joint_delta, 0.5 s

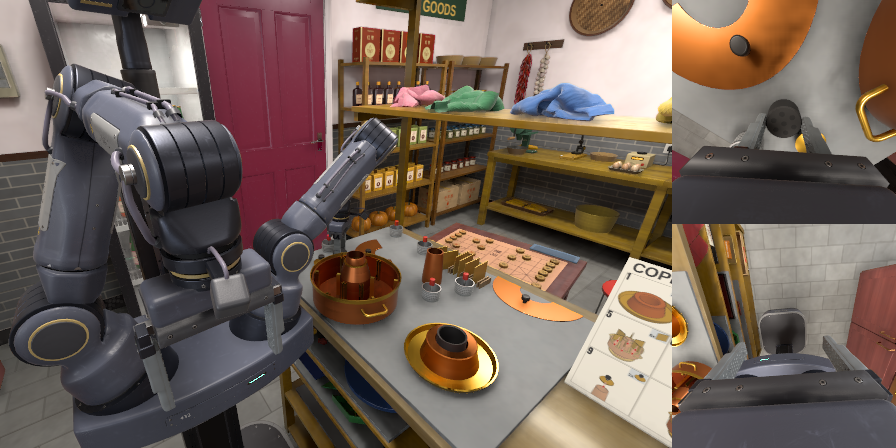R joints 91 -42 99 92 22 84 6, 374 -39 1173, 0 0 -100, 0 -100 0, 110. L joints 88 32 -51 103 50 51 -128, -163 542 902, 0 -1 -100, 56 -83 1, 51. Torso joints 563. Base. Camera 664 -105 1458, -73 56 -40, 61 79 -1

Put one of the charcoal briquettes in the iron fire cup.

R500500500501500500500500 L430430432511430537554489 B500500500
